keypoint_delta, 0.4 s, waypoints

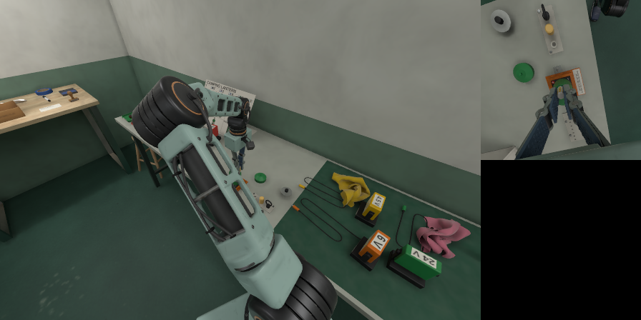R -6 559 586, 1 100 0, -66 1 -75, 12. Base. Camera 690, 0 66 75, 100 0 0

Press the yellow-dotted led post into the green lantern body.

R481506519490500493506500511 B500500500
